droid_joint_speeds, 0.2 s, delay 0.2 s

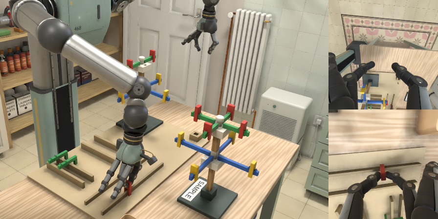R joints 95 27 -127 63 -64 13 -142, 640 -331 62, 0 -13 -99, 2 -99 13, 5, tips 0 -13 145, 23 98 133, 0 10 146, -23 101 131. L joints 145 56 -144 107 -78 25 -50, 478 403 296, -1 -1 -100, 100 1 -1, 39, tips 0 29 145, 23 -102 129, 0 -27 147, -23 -103 129. Torso joints 821. Base. Camera 1214 -1026 795, -49 74 -46, 82 57 6

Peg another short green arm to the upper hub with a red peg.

[0.21, 0.24, 0.06, 0.45, -0.12, -0.11, 0.11, 1.00, 0.000, -0.003, 0.006, 0.000, -0.014, 0.009, 0.000, 0.000, 0.000, 0.000, -0.019, 0.016, 0.01, 0.00, 0.00, 0.01, 0.00, 0.00, 0.01, 0.69, 0.000, 0.000, 0.000, 0.000, 0.000, 0.000, 0.000, 0.000, 0.000, 0.000, 0.000, 0.000, 0.000, 0.000, 0.000, 0.00]
